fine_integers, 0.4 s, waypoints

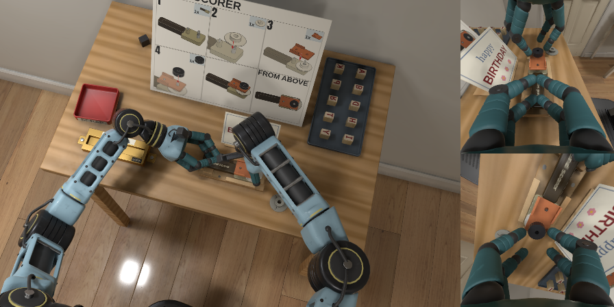R 561 -30 866, 7 -11 -99, 85 52 0, 31, tips 19 -24 131, 19 23 131, -19 23 131, -19 -23 131. L 542 93 855, 9 -88 -47, -99 -10 0, 0, tips 19 5 131, 19 -8 130, -19 -7 130, -19 6 130. Base. Camera 177 -91 1964, 33 12 -94, 35 -94 0
56115,-2986,86612,14776,26363,-985,3106,1889,-2386,13073,1857,2339,13100,-1857,2338,13081,-1857,-2342,13079,54179,9295,85514,16494,-14949,9958,0,1856,490,13060,1857,-828,13006,-1857,-688,13048,-1857,615,13019,0,0,0

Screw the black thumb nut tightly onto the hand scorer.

56380,-2910,86314,13306,27110,-913,2535,1802,-2357,13067,1857,2176,13108,-1857,1704,13081,-1857,-1703,13078,54144,9319,85221,16526,-14986,9873,53,1856,263,12902,1857,-519,12913,-1857,-287,12858,-1857,355,12845,-4,-9,-3
